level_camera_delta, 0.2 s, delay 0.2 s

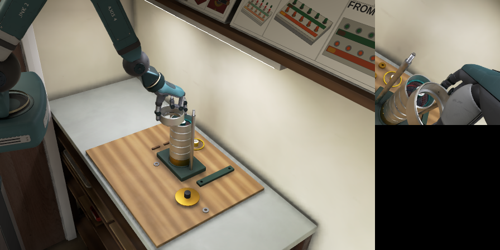R -29 671 1020, 1 100 0, 93 -1 37, 52, tips 15 1 125, 16 91 126, 7 45 64. Base. Camera 928, 2 57 82, 100 -3 0

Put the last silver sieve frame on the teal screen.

R534509538500495500485t501526499i502474499m500500500 B500500500
